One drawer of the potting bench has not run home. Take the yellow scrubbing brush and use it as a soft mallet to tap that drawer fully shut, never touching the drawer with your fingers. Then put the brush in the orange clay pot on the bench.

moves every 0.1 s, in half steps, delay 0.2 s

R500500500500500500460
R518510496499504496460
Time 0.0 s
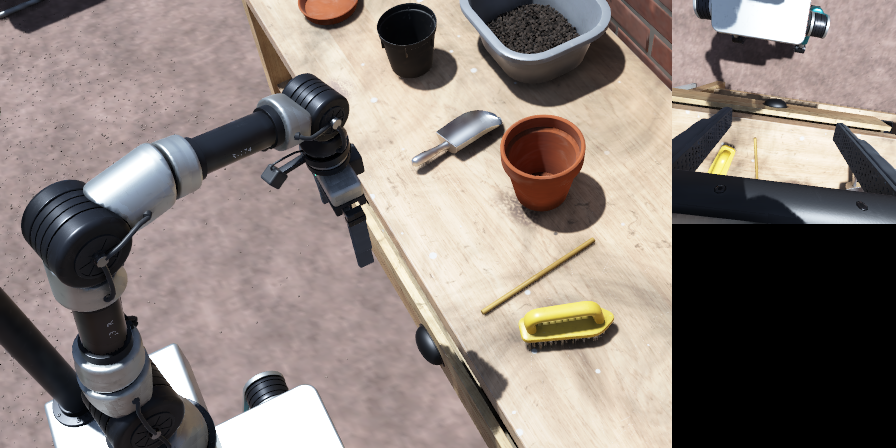C553 R454793459500600500460500592128e389702403

R547526491497508490460
R579544484495514481476
R605558478493518475500
R621566473494520469500
R629572473495522468500
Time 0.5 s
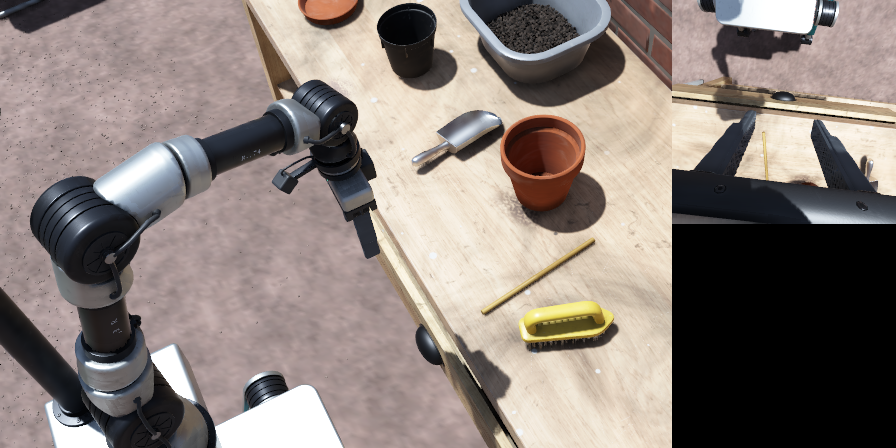C553 R462797458506600498465504594070e391702404

R630574471498522468500
R629576470500522467500
R627578471502520468500
R625582471504518469500
R621586473506514469500
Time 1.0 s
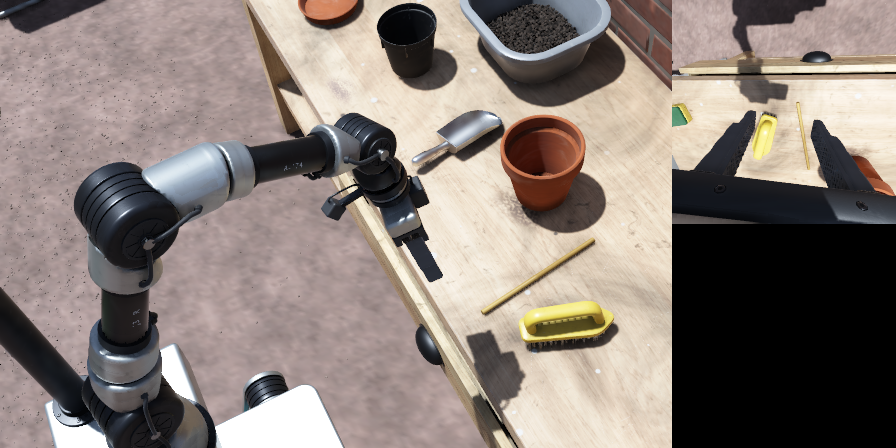C553 R487811452525597493481512597070e402706411

R618590476509512470500
R606594480513508472500
R596596486516506475500
R577592491518502481500
R560580496516500485500
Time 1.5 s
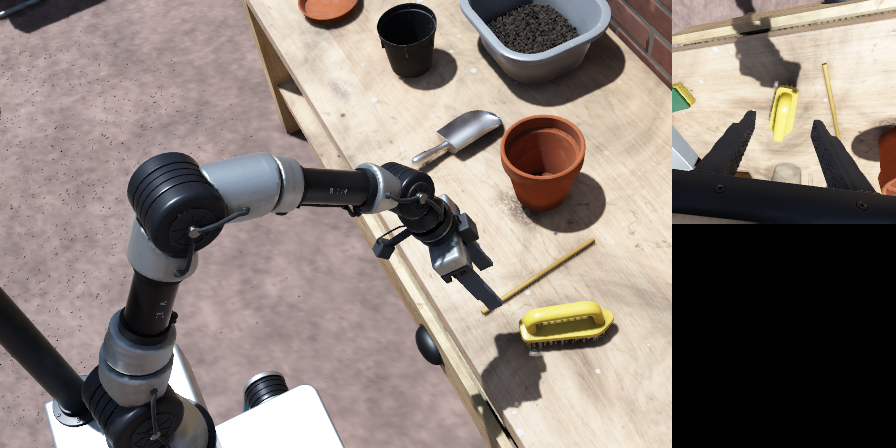C553 R510829448543590496492509599070e414713418

R539560497513500490500
hold
R508516501
hold
hold
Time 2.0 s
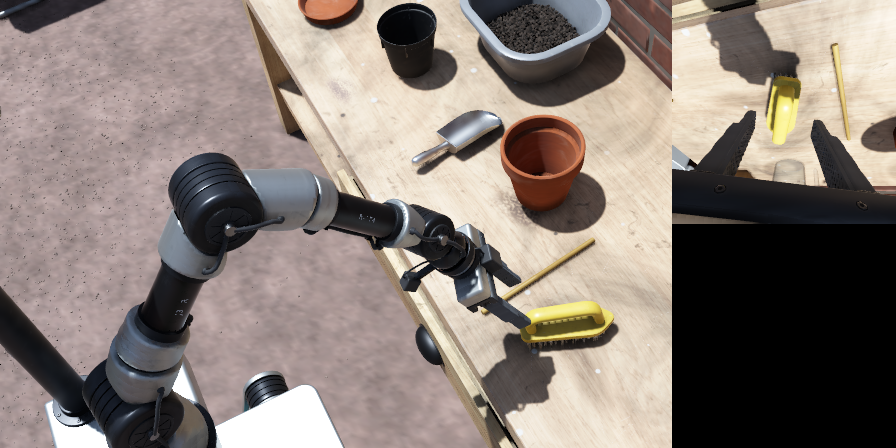C553 R519842447550587503493501600070e423720423

hold
R502504499
R514532499
R528562501
R541584501
R545588503
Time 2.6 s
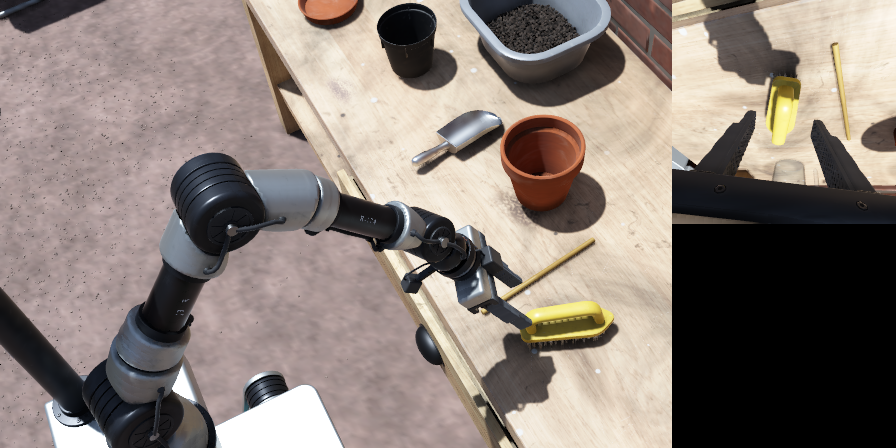C553 R520843447550587503493500600070e424721423

R540576502502498499500
R531560501
R520538500
hold
R503508500500500500500
